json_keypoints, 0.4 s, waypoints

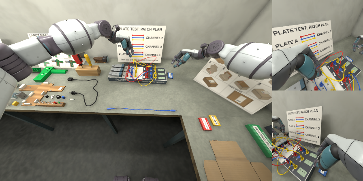R 849 -275 929, -11 61 -79, 98 19 1, 9, tips 21 37 153, 23 79 155, 9 54 93. L 895 70 982, -18 -46 -87, -95 32 3, 7, tips 22 -38 153, 24 -78 155, 8 -54 93. Base. Camera 222 3 1352, 63 3 -78, 4 -100 0
{"right": {"points": [863.1, -347.7, 1023.0, 835.3, -277.9, 928.4, 863.7, -272.3, 928.6], "thumb": [21.4, 37.3, 153.1], "index": [23.2, 79.2, 155.3], "middle": [8.6, 54.2, 92.8]}, "left": {"points": [917.0, 125.7, 1086.4, 881.9, 74.8, 982.6, 907.9, 66.1, 981.7], "thumb": [21.7, -38.2, 153.3], "index": [23.5, -77.7, 155.1], "middle": [8.2, -54.5, 92.6]}, "base": [0.0, 0.0, 0.000]}

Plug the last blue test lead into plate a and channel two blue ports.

{"right": {"points": [863.0, -347.6, 1023.1, 799.9, -284.8, 928.1, 898.9, -265.2, 928.9], "thumb": [21.8, -10.8, 152.9], "index": [21.5, 129.7, 152.8], "middle": [8.6, 54.4, 92.0]}, "left": {"points": [917.0, 125.8, 1086.4, 881.8, 74.9, 982.7, 907.8, 66.2, 981.7], "thumb": [21.8, -38.3, 153.3], "index": [23.5, -77.4, 155.0], "middle": [8.3, -54.5, 92.3]}}
